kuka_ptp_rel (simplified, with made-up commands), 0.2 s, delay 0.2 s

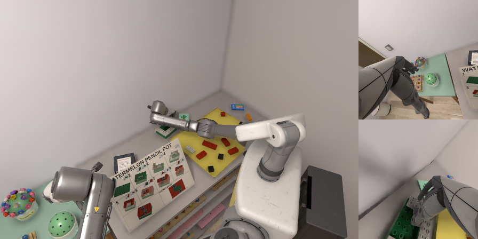R joints 43 31 -18 53 4 -103 106, 691 -537 850, 0 0 -100, -25 -97 0, 14, tips 16 29 122, 18 70 124, 7 49 67, -11 46 60. L joints 62 70 -28 124 71 -98 59, 607 296 1238, 0 0 -100, -100 0 0, 104, tips 9 10 133, 25 -112 135, 6 -113 135, -11 -113 131. Torso joints 762. Base. Camera 138 456 1913, 32 -66 -68, -91 -42 -1

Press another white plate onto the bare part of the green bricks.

R: PTP_REL {A1 -0.91, A2 0.52, A3 -2.03, A4 1.11, A5 0.39, A6 1.12, A7 2.82}
R: GRIP(0.0)
L: PTP_REL {A1 -0.13, A2 0.00, A3 -0.02, A4 0.07, A5 -0.10, A6 0.08, A7 0.03}
SET_torso({t1 1.0})
